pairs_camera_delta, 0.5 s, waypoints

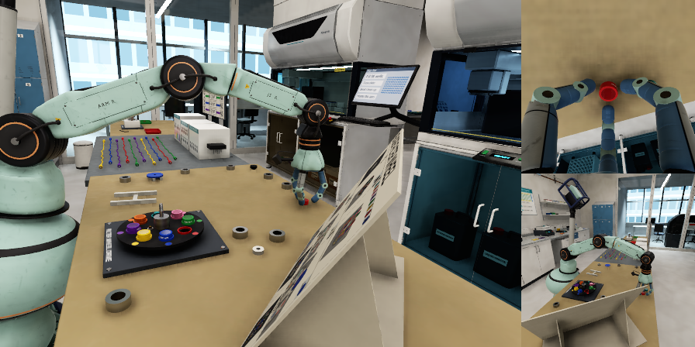R 132 72 905, -4 96 27, 46 -23 86, 37, tips 0 -27 147, 23 13 147, -23 14 147. Base. Camera 328, 4 -96 -27

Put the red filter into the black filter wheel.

position x=+0 y=+4 z=+1 rotation rx=+0.0 ry=+0.0 rz=-0.1 grip=-10 thumb thumb_x=+0 thumb_y=+6 thumb_z=+0 index index_x=-4 index_y=-2 index_z=+0 middle middle_x=+4 middle_y=-3 middle_z=+0 | base forward=+0 left=+0 turn_left=+0.0
